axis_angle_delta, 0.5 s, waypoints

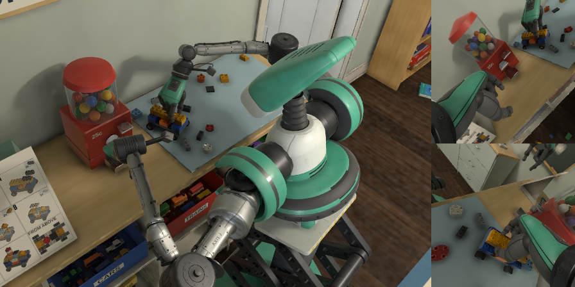R 524 16 80, 0 0 -100, -25 97 0, 18, tips 15 24 124, 15 69 125, 7 45 62, -10 43 56, -22 42 51. L 393 335 179, 0 -1 -100, -92 38 -1, 29, tips 15 -17 124, 15 -77 126, 6 -44 74, -10 -40 66, -22 -39 59. Base. Camera -280 829 1140, 42 -55 -72, -75 -66 6

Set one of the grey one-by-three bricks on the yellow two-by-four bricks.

right position: 1.1 -0.4 3.0; rotation: -0.02 0.01 -1.00 2.3; gripper: 2.6; thumb: 0.0 -0.8 0.0; index: 0.0 0.7 0.0; middle: 0.0 -0.1 0.6; ring: 0.0 -0.1 0.4; little: 0.1 -0.1 0.3
left position: 0.0 0.0 -0.1; gripper: 2.9; thumb: 0.0 0.0 0.1; index: 0.0 0.0 0.0; middle: 0.0 0.0 0.0; ring: 0.0 0.0 0.0; little: 0.0 0.0 0.0
base: 0.0 0.0 0.0
